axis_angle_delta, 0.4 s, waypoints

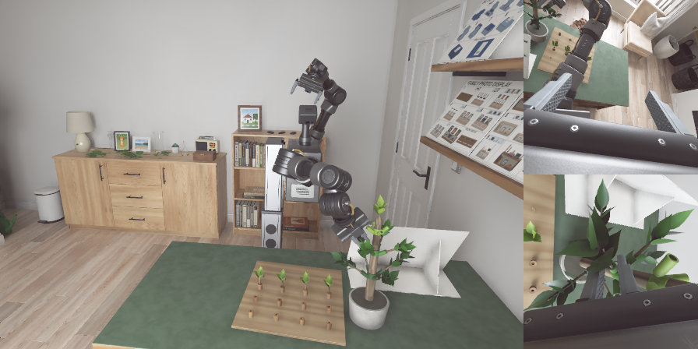R 235 -745 1093, 53 36 -76, 76 20 62, 20. L 30 -175 1532, -32 -74 -59, -93 13 35, 110. Base. Camera -5 -1763 1627, -10 95 -29, 99 10 1

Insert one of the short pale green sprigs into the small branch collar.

right position: -2.7 -2.1 2.8; rotation: -0.85 0.43 -0.30 3.4
left position: 0.0 0.0 0.0
base: 0.0 0.0 0.0
